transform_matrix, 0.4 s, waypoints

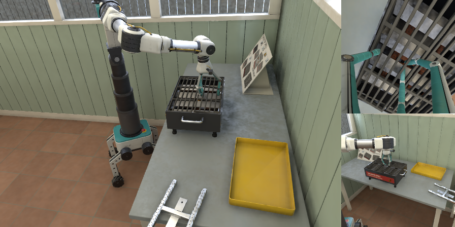R 431 -561 155, 7 -4 -100, -87 48 -8, 60, tips 0 -60 199, 10 22 195, -10 22 195. Base. Camera -56 -1719 908, 19 80 -57, 96 -28 -9
matrix: -0.482 -0.873 0.073 0.431 -0.876 0.481 -0.040 -0.561 0.000 -0.083 -0.997 0.155; gripper: 0.060; thumb: 0.000 -0.060 0.199; index: 0.010 0.022 0.195; middle: -0.010 0.022 0.195
base: 0.000 0.000 0.000

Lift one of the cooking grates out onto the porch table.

matrix: -0.491 -0.868 0.067 0.431 -0.871 0.490 -0.037 -0.561 -0.001 -0.076 -0.997 0.182; gripper: 0.045; thumb: 0.000 -0.004 0.188; index: -0.017 -0.010 0.178; middle: 0.017 -0.010 0.178
